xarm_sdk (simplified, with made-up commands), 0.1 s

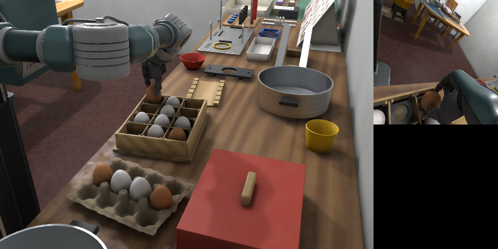R 336 206 92, 0 1 -100, -78 63 0, 19, tips 15 24 124, 14 71 125, 6 45 62, -10 43 56, -22 42 51. Base. Camera 751 -739 566, -27 82 -50, 95 31 0
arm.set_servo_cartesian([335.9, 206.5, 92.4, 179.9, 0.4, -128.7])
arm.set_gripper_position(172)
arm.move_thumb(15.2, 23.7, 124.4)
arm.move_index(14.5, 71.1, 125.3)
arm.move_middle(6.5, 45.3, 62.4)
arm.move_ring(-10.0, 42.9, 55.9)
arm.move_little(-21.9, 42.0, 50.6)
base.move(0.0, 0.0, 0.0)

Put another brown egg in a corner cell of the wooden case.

arm.set_servo_cartesian([336.6, 206.6, 70.0, 179.5, 0.7, -128.8])
arm.set_gripper_position(38)
arm.move_thumb(17.1, 46.7, 118.2)
arm.move_index(17.8, 48.5, 119.1)
arm.move_middle(6.5, 45.3, 62.3)
arm.move_ring(-10.3, 42.3, 56.2)
arm.move_little(-21.3, 41.6, 50.9)
base.move(0.0, 0.1, 0.0)
